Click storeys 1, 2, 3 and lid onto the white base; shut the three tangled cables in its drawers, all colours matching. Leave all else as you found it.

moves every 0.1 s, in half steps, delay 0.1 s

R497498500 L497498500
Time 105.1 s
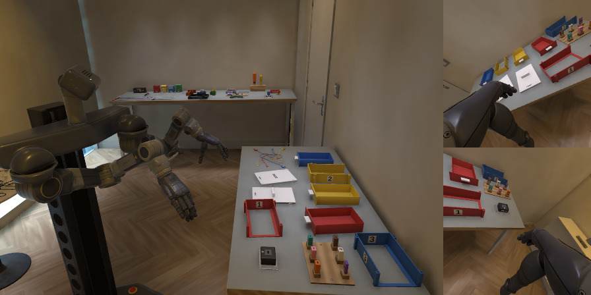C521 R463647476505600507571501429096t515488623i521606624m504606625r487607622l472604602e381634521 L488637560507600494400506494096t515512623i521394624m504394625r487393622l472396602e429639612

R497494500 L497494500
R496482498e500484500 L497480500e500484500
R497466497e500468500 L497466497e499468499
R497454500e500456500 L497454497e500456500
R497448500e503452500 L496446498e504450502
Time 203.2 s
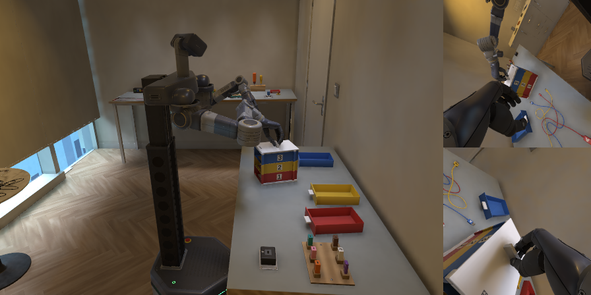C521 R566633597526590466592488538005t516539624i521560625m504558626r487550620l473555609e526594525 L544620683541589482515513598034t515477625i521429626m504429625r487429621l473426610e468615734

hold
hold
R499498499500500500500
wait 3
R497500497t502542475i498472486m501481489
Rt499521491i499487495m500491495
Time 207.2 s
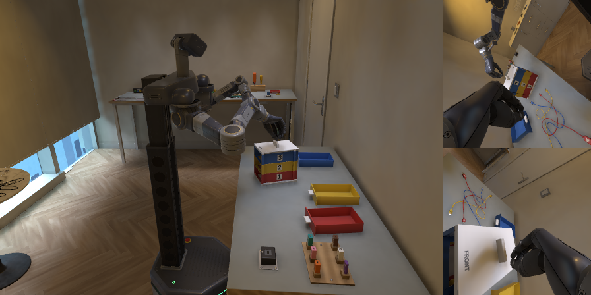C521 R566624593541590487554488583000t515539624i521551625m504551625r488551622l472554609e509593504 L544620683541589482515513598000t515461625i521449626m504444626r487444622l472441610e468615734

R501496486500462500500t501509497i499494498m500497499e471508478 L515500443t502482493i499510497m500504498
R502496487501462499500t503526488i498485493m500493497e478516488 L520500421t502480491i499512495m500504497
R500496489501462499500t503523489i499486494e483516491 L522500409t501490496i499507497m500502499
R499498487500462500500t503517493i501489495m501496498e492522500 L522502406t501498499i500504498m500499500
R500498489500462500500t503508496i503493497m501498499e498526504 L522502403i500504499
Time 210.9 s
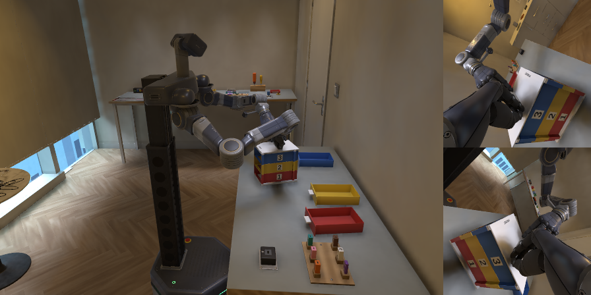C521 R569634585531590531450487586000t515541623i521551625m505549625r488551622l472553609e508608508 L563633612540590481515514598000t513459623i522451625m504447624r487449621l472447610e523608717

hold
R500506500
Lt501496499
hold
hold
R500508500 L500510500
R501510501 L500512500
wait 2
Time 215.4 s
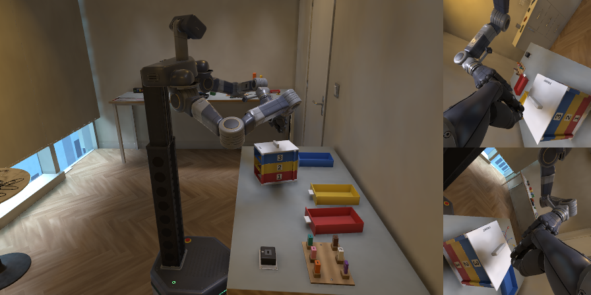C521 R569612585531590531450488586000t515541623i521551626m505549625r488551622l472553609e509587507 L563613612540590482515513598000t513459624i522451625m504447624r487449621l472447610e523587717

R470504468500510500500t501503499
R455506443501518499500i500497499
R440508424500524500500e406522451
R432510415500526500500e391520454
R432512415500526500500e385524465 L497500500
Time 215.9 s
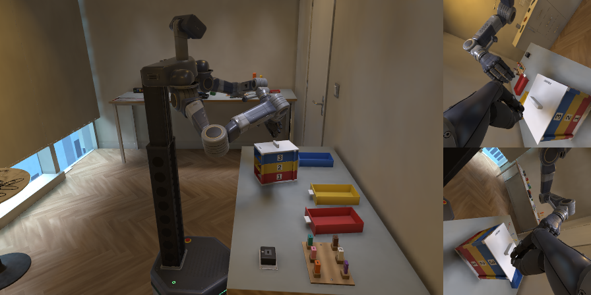C521 R560614574535590527462487591000t515542624i521551626m505550625r488551622l472553609e493592499 L563612612540590482515513598000t513459624i522451625m504447624r487449621l472447610e523587717

R432512415500526500500e385524479 L499500501
R435510416500526500500e384522490
R435510416499526501500e384520501
R434512414500526503500e388518512
R435512418501526501500e394516522
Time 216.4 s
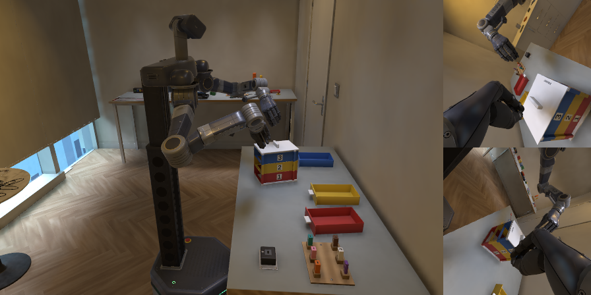C521 R540617547541590516489487599000t515542624i521551626m505550625r488551622l472553609e460598494 L563613612540590482515513598000t513459624i522451625m504447624r487449621l472447610e523587717

R439510423500524500500e407514526
R453506440499518501500
R467504462499512501500t500503499
R484502480499506501500
hold
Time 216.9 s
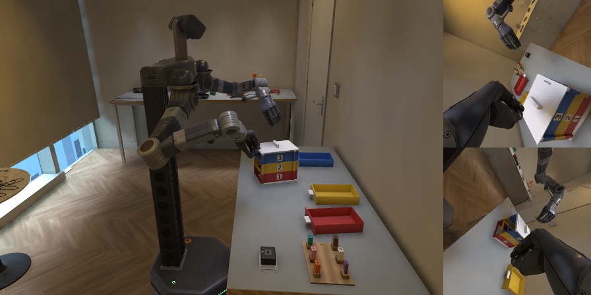C521 R528620530543590509506487599000t515542624i521551626m505550625r488551622l472553609e437602500 L563613612540590482515513598000t513459624i522451625m504447624r487449621l472447610e523587717

hold
hold
hold
B504503493
B512508478
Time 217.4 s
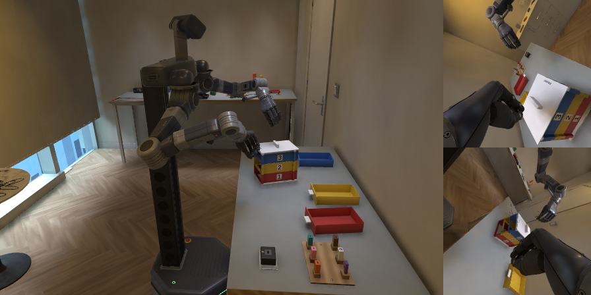C521 R528620529543590509506487599000t515542624i521551626m505550625r488551622l472553609e436602500 L563613612540590482515513598000t513459624i522451625m504447624r487449621l472447610e523587717

B522513460
B529518447
B534520440
B534520439
B531519444
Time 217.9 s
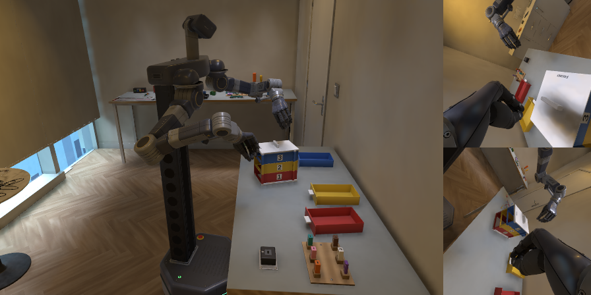C521 R526620523544590501524487596000t515542624i521551626m505550625r488551622l472553609e432602509 L577613597536590475533513594000t513459624i522451625m504447624r487449621l472447610e552587709

B525516454
R489498500 B517510469
B507504486
hold
hold
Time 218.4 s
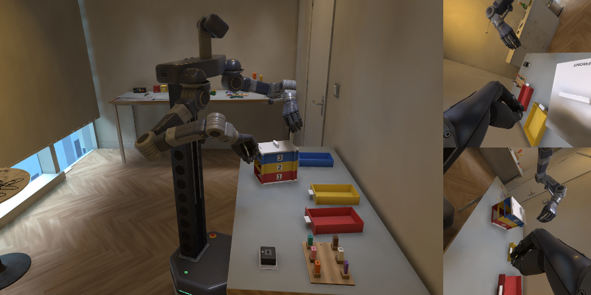C521 R525620518543590495536487592000t515542624i521551626m505550625r488551622l472553609e428602518 L584613586532590471544513589000t513459624i522451625m504447624r487449621l472447610e577587698

hold
hold
hold
hold
hold
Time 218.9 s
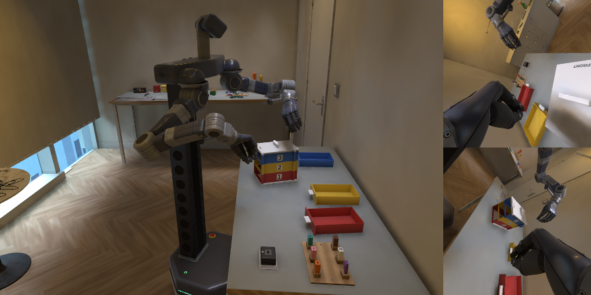C521 R524620518543590496536487592000t515542624i521551626m505550625r488551622l472553609e429602518 L584613586532590471544513589000t513459624i522451625m504447624r487449621l472447610e577587698

hold
hold
hold
Lt501501500i502491502m501502499
Lt500516503i501475504m501510487r502507493l501503498
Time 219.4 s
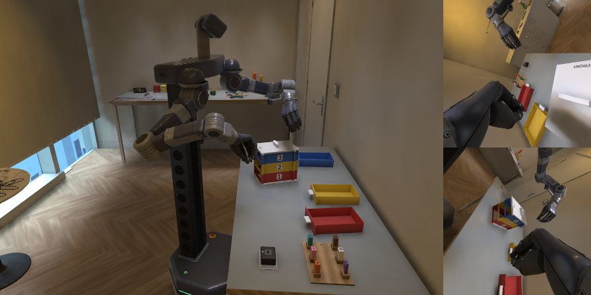C521 R524620518544590495536487592000t515542624i521551626m505550625r488551622l472553609e429602518 L583613586532590471544513589000t513459624i522451625m504447624r487449621l472447610e577587698

Lt498538503i497455502m502514468r504517474l508514487
Lt501547500i496451498m502508459r503514455l510518467
Lt502537497i495465495m501500468r501502455l506511460
Lt502522495i495481495r499494473l500501467
Lm500499495r499495490
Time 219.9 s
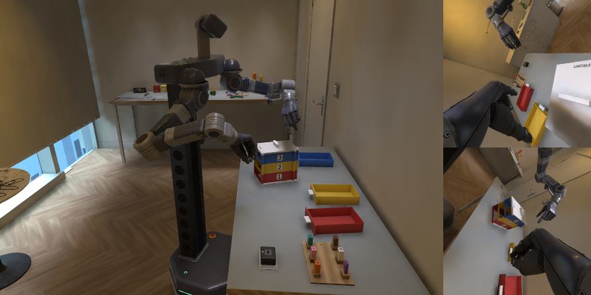C521 R524620518544590495536487592000t515542624i521551626m505550625r488551622l472553609e429602518 L583613586532590471544513589058t514504625i519402626m506459582r491465577l481465579e577587698

Lt500504499m500499496r500499497
Lm500498497l500500498
Ll500500498
Li500499500m500499499
L497504511500502500500t501488502i500507502l500499498
L498512530503510500500i500511502
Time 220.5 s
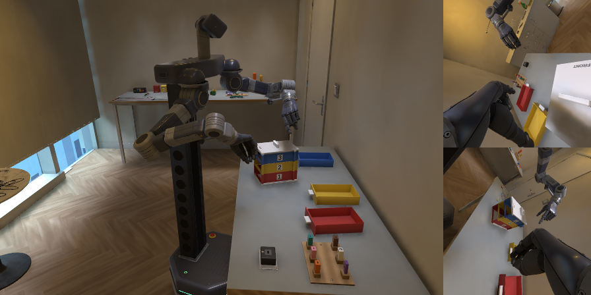C521 R524620518544590495536487592000t515542624i521551626m505550625r488551622l472553609e429602518 L583613586532590471544513589072t514513623i515395624m506456575r491460566l479462561e577587698

L497520555507518502500t501487501i500512501l500499499
L497530579510524502500t500491497i499512495
L495538595511528503500t500490491i500510491e457516551
L495540600514530503500t500487484i501513483e457512548
L495542600514532503500t500490485i501511486e459510541
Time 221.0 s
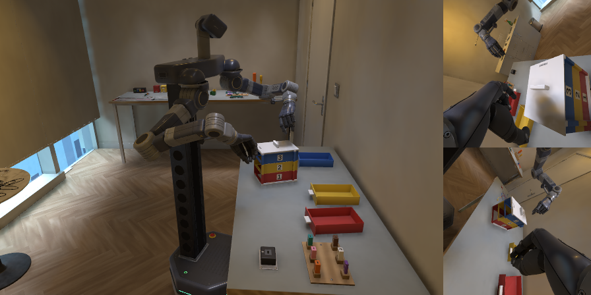C521 R524620518544590495536487592000t515542624i521551626m505550625r488551622l472553609e429602518 L582621605525593472562507578041t515492619i515415619m506456574r491460566l479461560e568591708

L495542600514532503500t501489490i501510491e462506535
L495542600514532503500t501492496i500502500e468500530
L495542600514532503500t501489497i500503501m500500499r500499499l500500499e471494530
L495542600514532503500t500499500i500503500m500501500r500499500l500501500e475490526
L495542600514532503500t500499500i501505499l500500501e477490522
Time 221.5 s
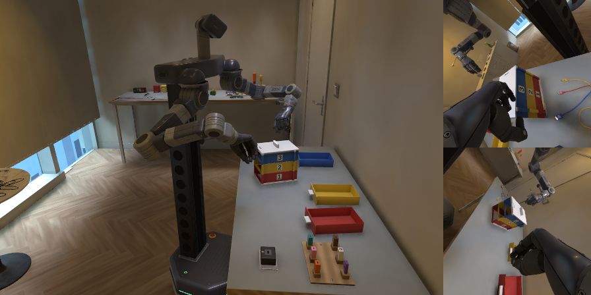C521 R524620518544590495536487592000t515542624i521551626m505550625r488551622l472553609e429602518 L581631630515596476581502559022t517478607i516425609m506456574r491460566l479461559e557593719

L496542602515532502500m500500501l500500501e479488519
L496542602515532502500t500499500e484486518
L495542600515532502500t500493498i501508497m500500499r500500499l500500499e485484516
L495542600515532502500t502484494i503517492m500500497r499500497l501500497e487482515
L495542600514534503500t501500500i500499500m500500499r500501500l500500499e497460517
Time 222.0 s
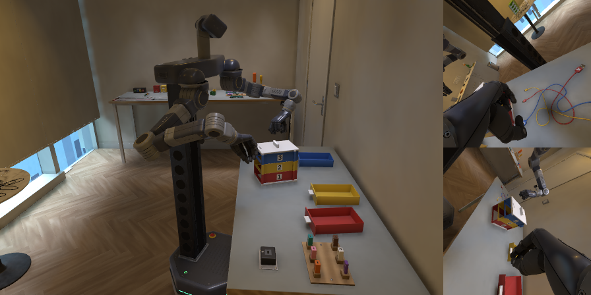C521 R524620518544590495536487592000t515542624i521551626m505550625r488551622l472553609e429602518 L580643658507598484595498532016t517476606i517432608m506456575r491459566l479461560e551590725

L495542600514532503500t500505502m500500501l500500501e498458515
L495542597514532501500r500500502e494472511
L494542596514532501500e494482508
L494548585513528502500t500501500
L496556564510522502500
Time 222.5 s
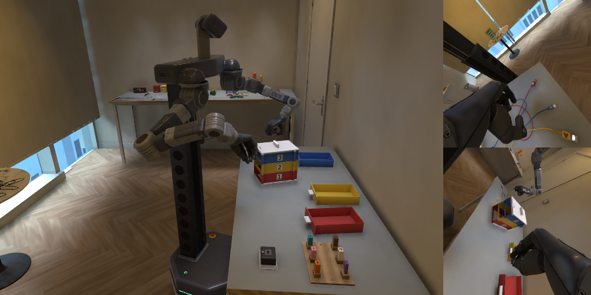C521 R524620518544590495536487592000t515542624i521551626m505550625r488551622l472553609e429602518 L578657688501600496600499498016t517475607i517431608m506457574r490460566l478461560e548582729

L496558539507514502500
L498548518503506500500
L500532506
L499514501
hold
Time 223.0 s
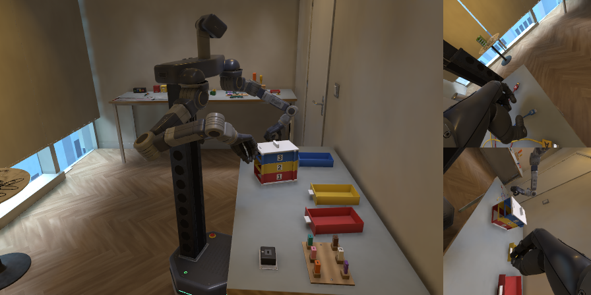C521 R524620518543590495536487592000t515542624i521551626m505550625r488551622l472553609e429602518 L578669696500600500599500489016t517475606i517431608m506457574r490460566l478461560e548587728

hold
L498514504500508500500
L500530508500516500500
L500536508500518500500
L500538511500516500500e512508489
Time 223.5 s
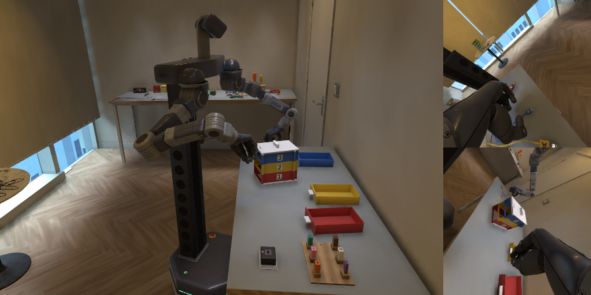C521 R524620518544590495536487592000t515542624i521551626m505550625r488551622l472553609e429602518 L578673697500600500599500483016t517475606i517431608m506457574r490460566l478461560e549588727

L500536508500510500500
L500530506
L498522504
L497516503
L499508501
